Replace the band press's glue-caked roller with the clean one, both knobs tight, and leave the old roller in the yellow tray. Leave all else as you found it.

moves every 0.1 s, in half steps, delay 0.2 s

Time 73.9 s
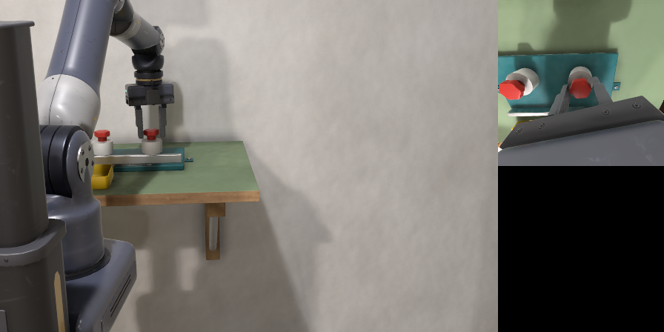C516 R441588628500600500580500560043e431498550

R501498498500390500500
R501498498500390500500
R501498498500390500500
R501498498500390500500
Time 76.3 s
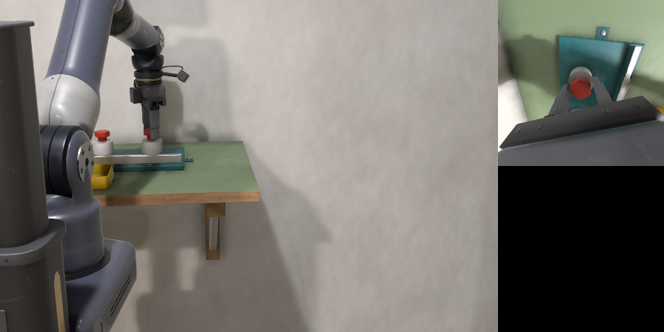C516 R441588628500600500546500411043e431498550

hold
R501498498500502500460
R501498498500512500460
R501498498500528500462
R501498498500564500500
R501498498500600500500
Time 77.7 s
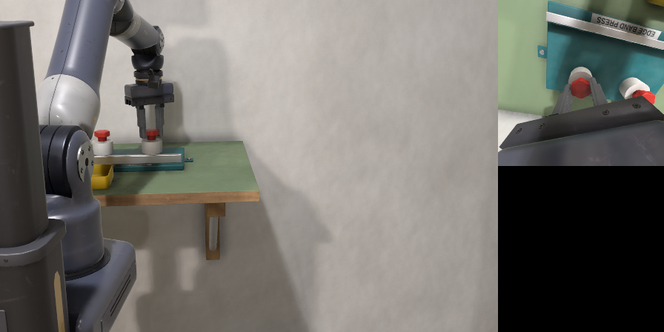C516 R441588628500600499407500464033e431498550

R501500498500618500500
R501500498503620499500
R501500498501620498500
R501500498500618500500
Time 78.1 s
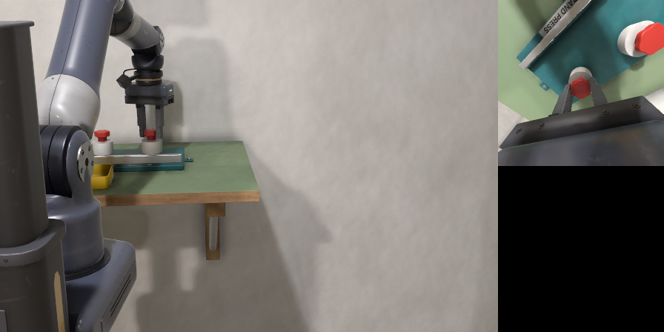C516 R441588628500600500413500550033e431498550

R501500498500616500500
R501500498501618498500
R501500498501620498500
R501500498500620500500
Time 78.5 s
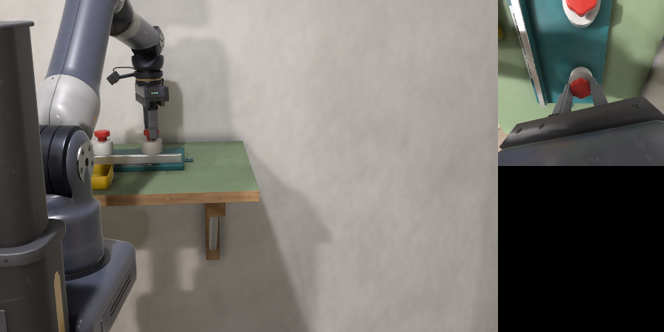C516 R441588628500600500484500599033e431498550

R501500498500618500500
R501500498501614498500
R501500498501600498500
R501500498501582498500
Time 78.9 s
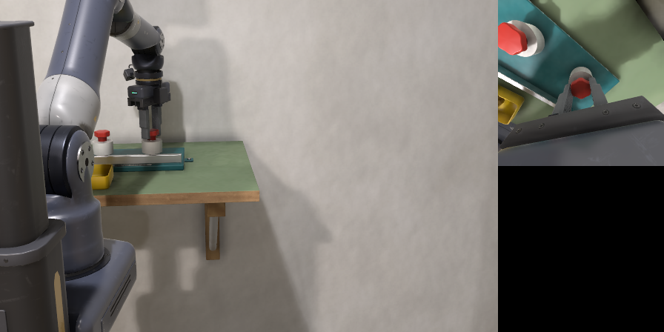C516 R441588628500600499574501567034e431498550

R501500498501562498500
R501500498501544498500
R501500498501524498500
hold
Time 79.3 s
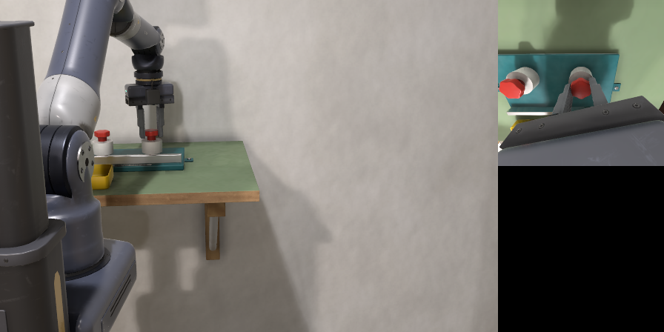C516 R441588628500600499596501529034e431498550

hold
R501500498500506500522
hold
hold
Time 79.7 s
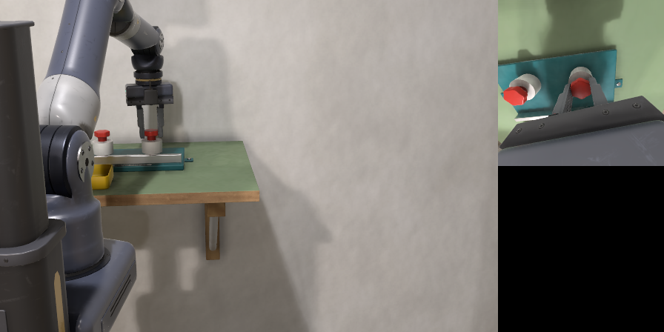C516 R441588628500600500597500524037e431498550

hold
hold
hold
R499494497
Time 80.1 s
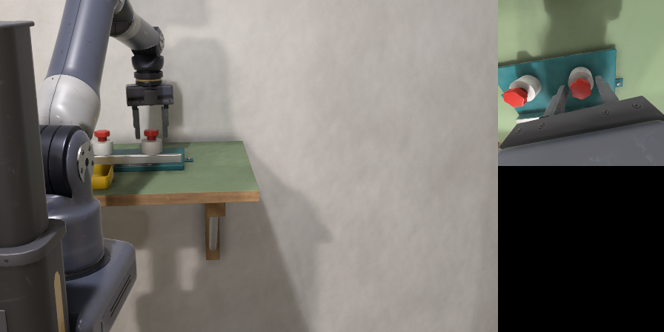C516 R441589628500600500598500522056e431498550

R499480497
R500462496
R503440485
R502426471
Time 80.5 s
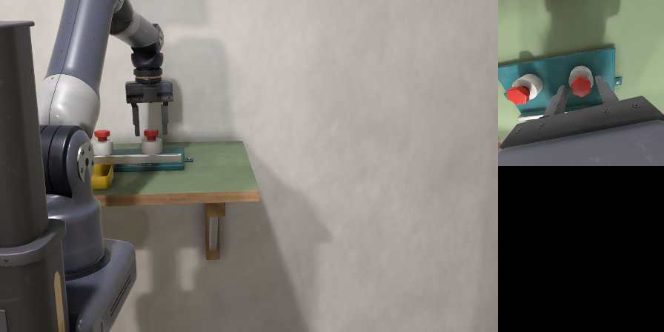C516 R441583627500600499598500522056e431497549

R503430454
R505444444
R505458448
R503474462
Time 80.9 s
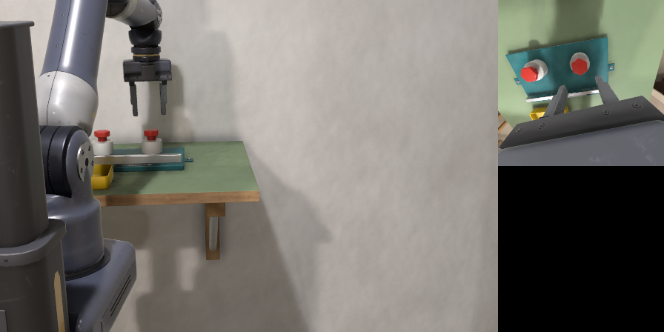C516 R441570619500600500598500522056e430489538

R504488479
hold
hold
hold
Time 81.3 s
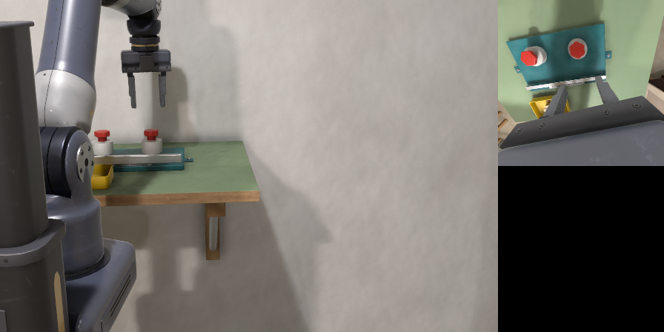C516 R442567614500600500598500522056e430486534

hold
hold
hold
hold
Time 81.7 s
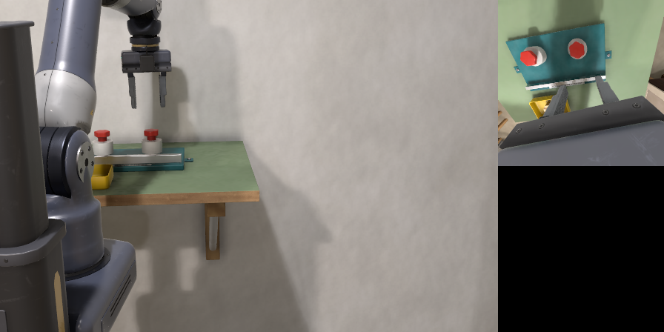C516 R442567614500600500598500522056e430486534

hold
hold
hold
hold
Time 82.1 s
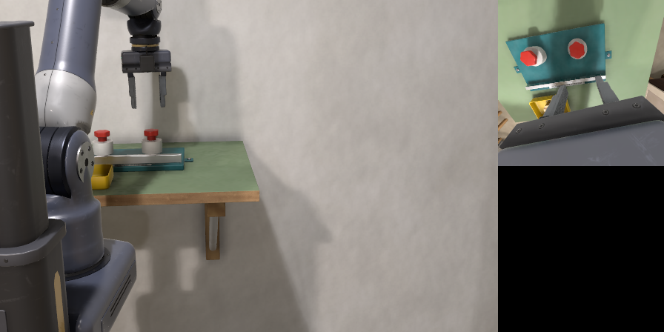C516 R442567614500600500598500522056e430486534

done
